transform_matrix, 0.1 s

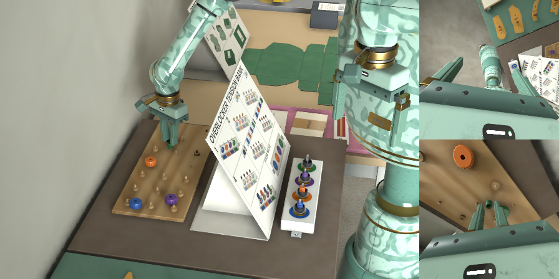R 250 -601 42, -1 0 -100, 9 -100 0, 23. L 389 134 467, 0 0 -100, 0 -100 0, 110. Base. Camera 1264 729 1080, -56 -64 -53, -75 66 -1
right matrix: 0.996 0.094 -0.006 0.250 0.094 -0.996 -0.001 -0.601 -0.006 0.001 -1.000 0.042; gripper: 0.023
left matrix: 1.000 0.001 0.000 0.389 0.001 -1.000 0.001 0.134 0.000 -0.001 -1.000 0.467; gripper: 0.110
base: 0.000 0.000 0.000

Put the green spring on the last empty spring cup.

right matrix: 0.996 0.093 -0.006 0.250 0.093 -0.996 -0.002 -0.601 -0.007 0.002 -1.000 0.033
